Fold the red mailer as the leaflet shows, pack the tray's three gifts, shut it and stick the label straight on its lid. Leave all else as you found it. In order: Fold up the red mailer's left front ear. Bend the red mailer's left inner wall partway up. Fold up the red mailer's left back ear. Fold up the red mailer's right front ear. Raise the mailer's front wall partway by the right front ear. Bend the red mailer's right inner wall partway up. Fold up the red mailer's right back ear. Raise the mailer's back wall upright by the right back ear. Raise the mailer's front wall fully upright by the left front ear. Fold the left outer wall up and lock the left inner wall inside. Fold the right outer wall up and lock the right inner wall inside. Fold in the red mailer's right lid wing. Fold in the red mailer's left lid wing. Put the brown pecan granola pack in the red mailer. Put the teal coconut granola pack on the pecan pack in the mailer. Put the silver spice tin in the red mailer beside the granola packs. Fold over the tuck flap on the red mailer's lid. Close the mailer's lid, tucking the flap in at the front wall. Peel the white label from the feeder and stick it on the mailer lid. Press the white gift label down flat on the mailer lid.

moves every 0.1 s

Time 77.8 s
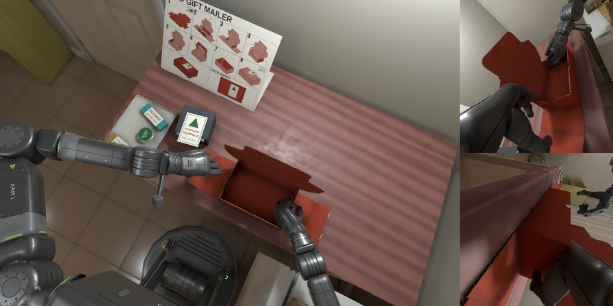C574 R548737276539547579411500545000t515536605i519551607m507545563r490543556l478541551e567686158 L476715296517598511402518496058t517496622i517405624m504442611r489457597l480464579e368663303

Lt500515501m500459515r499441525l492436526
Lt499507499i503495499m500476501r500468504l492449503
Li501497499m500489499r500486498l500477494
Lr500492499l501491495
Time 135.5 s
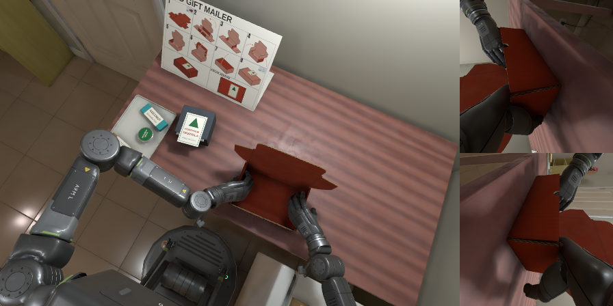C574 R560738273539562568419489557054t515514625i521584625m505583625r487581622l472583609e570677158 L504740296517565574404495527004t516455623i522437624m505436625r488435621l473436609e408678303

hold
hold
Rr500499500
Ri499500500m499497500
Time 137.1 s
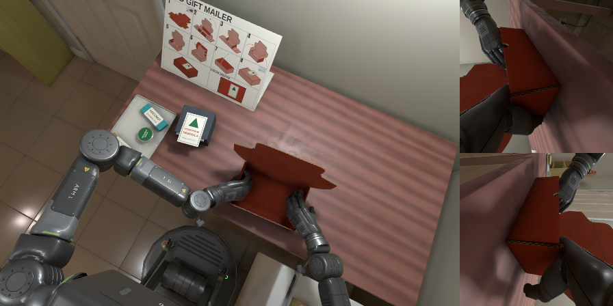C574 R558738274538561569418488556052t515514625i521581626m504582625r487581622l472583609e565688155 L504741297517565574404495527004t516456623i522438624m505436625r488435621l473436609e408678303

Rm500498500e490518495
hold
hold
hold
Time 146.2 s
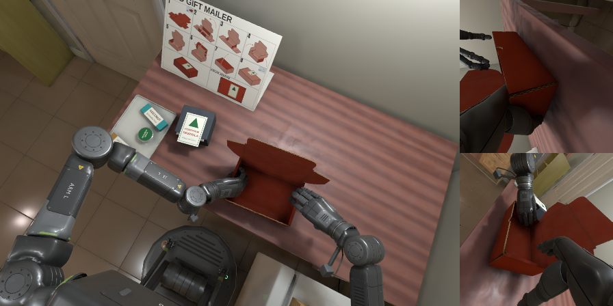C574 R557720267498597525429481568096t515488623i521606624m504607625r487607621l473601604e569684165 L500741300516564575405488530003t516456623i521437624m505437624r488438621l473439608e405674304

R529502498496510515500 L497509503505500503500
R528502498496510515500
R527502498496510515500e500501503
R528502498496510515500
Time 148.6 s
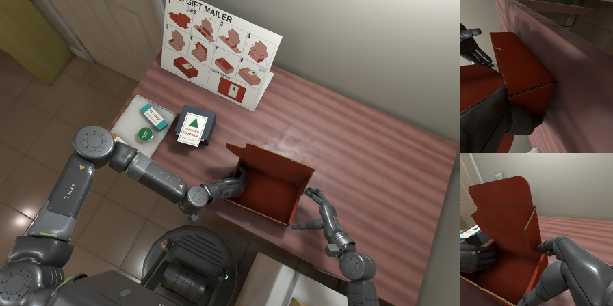C574 R550719269435570529534493594096t515488623i520606624m504607625r487607621l473601604e570677156 L499741300515563576406485530003t517455623i520437624m505437624r488438621l473439608e406674304

R479496521491507503500
R484496522493507503500
R490496521494506502500i502500500
R494497519494505501500i502501500
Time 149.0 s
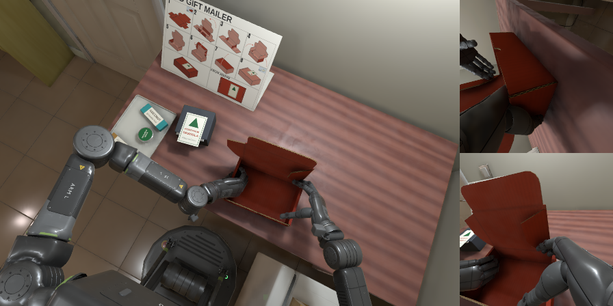C574 R543717276435570528543504590096t515488623i521603625m504607625r487607621l473601604e570679163 L499741300515563576406485530003t517455623i520437624m505437624r488438621l473439608e406674304

R497497516495504501500i502502499
R498498512497503501500i501503499
R499499503499501500500m501501500
R499500490502497498500i500503499
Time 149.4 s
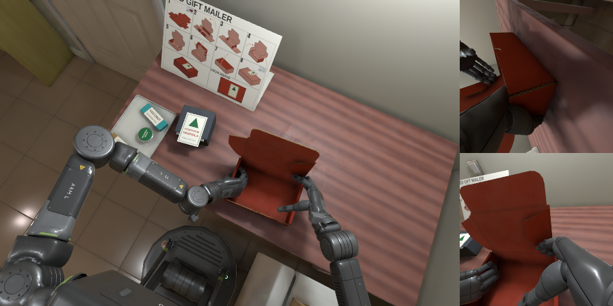C574 R542716280435570528548509587096t515488623i522604625m503605625r487607621l473601604e571681167 L499741300514563576406485530003t517455623i520437624m505437624r488438621l473439608e406674304

R499501476504494495500i500503499
R499502465506492494500i500502499
R498502463506491494500i499499500
R498501468505492495500
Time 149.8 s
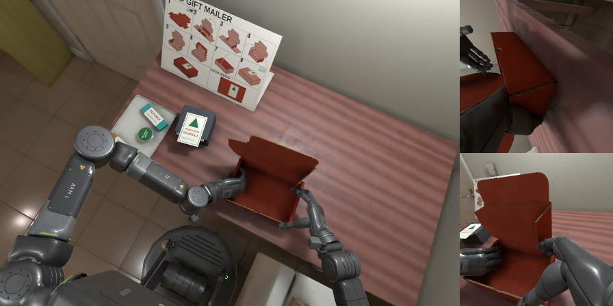C574 R541717266438573527539499592096t515488623i522605624m504606625r487607621l473601604e570672154 L499741300514563576406485530003t517455623i520437624m505437624r488438621l473439608e407674304

R499501480503495497500i499500500
R499501492
R499500500500499500500
hold
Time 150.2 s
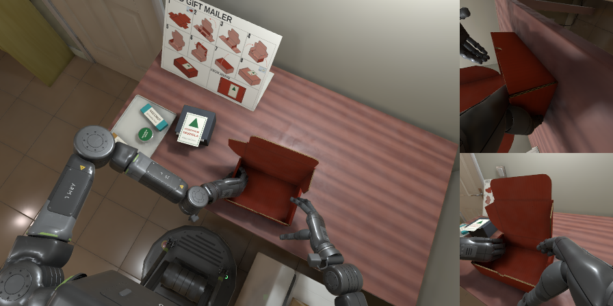C574 R541718260439574526534495594096t515488623i521605624m504606625r487607621l473601604e570667149 L499741300514563576406485530003t517455623i520437624m505437624r488438621l473439608e407674304

hold
hold
R496499505501494495500 L498507502502499499500t503471484i500514495m500508497
R492498509503487491500 L499505501t501489496i500505499m500503499r500501500
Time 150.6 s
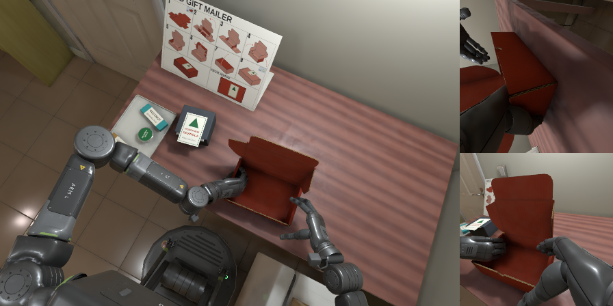C574 R541718261439576525531494595096t515488623i521605624m504606625r487607621l473601604e570668150 L500741300513563576406485529004t516456623i521437624m505437624r488438621l473439608e407674304

R491498511503484489500 L500502501501500498500t500501500i500499500m500499500r500499500l500499500
R491498510503484488500 L500500501500500498500r500499500l500498500
R490498509503484488500 L500497501499500497500t500501499i500498500m500498500r500498500l500497500
R490498509503484488500e502509518 L500494499498501496500t500501499i500497500m500497500r500497500l500497500
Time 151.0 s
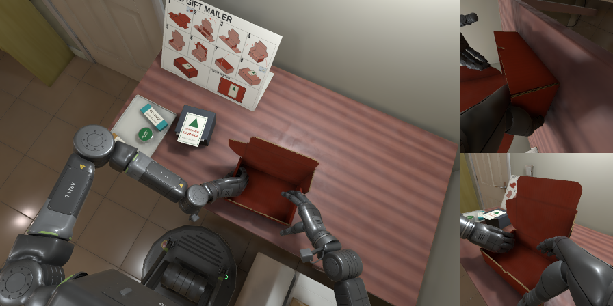C574 R538717264447583516510487599096t515488623i521605624m504606625r487607621l473601604e570675156 L500740300514564575405487529008t516459624i521436624m504436624r488437621l473438609e405674304

R490498509503484488500e502508519 L499490498495501496500t500507500i500494500m500494500r500494500l500495500
R490498508503484489500e501509519 L498487497491502497500t499520500i500488501m500489500r500489500l500489501
R489500508503484489500e500511518 L498479497487502495500t499525500i500483501m500485501r500485500l500485501
R490500508503484488500e499511519 L498472496483502493500t499523501i500481501m500483501r500483500l500486500
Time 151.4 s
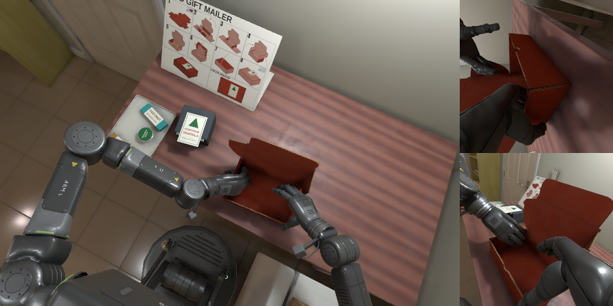C574 R534718268460591508481483597096t515488623i521605624m504606625r487607621l473601604e571679165 L500735299520572566405497532039t516477624i521422625m504424625r488425621l473425610e401671306

R490500508503484488500 L494471495482500494500t499519500i500481500m500482500r500483500l500487500
R491500508504485488500 L489475493482498496500t500517500i500482500m500482500r500483500l500487498
R491502508503485489500 L486478493482497498500t500517500i500488499m500483500r500483500l500487496
R490502508503484489500 L486479494482496498500t500517499i500492499m500488500r500489500l500487494
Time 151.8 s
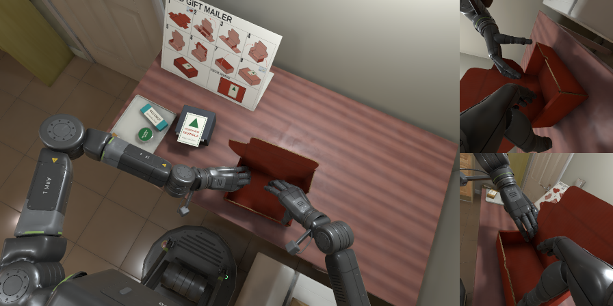C574 R532719272475597505457485589096t515488623i521605624m504606625r487607621l473601604e570683173 L497725296524586545405511530087t515501625i521397625m504400626r488402622l473409608e392663307

R490502508503484489500 L485483497482495497500r500493500
R491502508503484488500 L482488502483494496500r500496500l499491495
R491502508503484488500 L480493508484492495500r500497500
R491502508504484488500 L479498512485491494500
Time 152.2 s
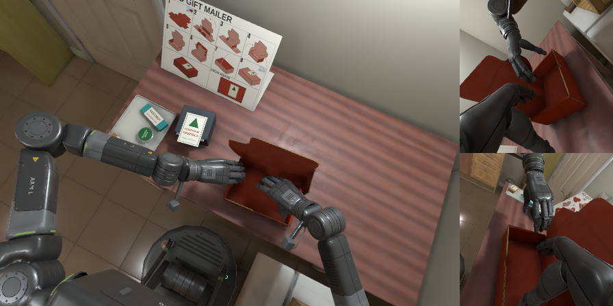C574 R529720276490599505435490575096t515488623i521605624m504606625r487607621l473601604e569685183 L490720296526593525404522517096t515512623i521394624m504394625r487393622l473399604e381660306

R491505506504485489500 L478502515485490494500
R492509505503486490500 L479502517486490493500e472503493
R495527504501491493500 L479502517486490493500e472503492
R498544503 L479502517486490493500e476502492
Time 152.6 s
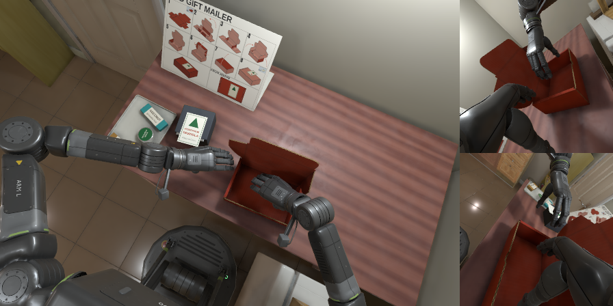C574 R527726278503600508421498561096t515488623i521605624m504606625r487607621l473601604e568687189 L482721302533594509406533497096t515512623i521394624m504394625r487393622l473399604e369662303

R499546501 L480502516486490493500e479501492
R499538500 L481502516486490494500e480500492
R500523500501500500500 L484501516486491494500
R499514499 L488502517485490493500
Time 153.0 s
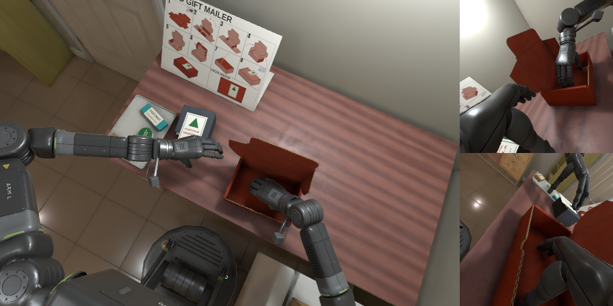C574 R526741279504600507421498561096t515488623i521605624m504606625r487607621l473601604e565693188 L475722308540592497410538479096t515512623i521394624m504394625r487393622l473399604e360661300

R500510499 L497500519486490493500
R500511498 L503501518487491494500
R500511498 L505500512492494496500
Rt500502501 L503500505
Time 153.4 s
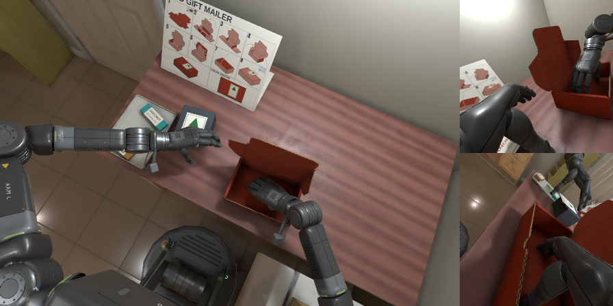C574 R526743279503599510421497561096t515486622i521605624m504605625r487607621l473601604e564694188 L475722315550585485418540459096t515512623i521394624m504394625r487393622l473399604e362659301

R501511498
Rt501503501m499502501
Rt501504501
hold
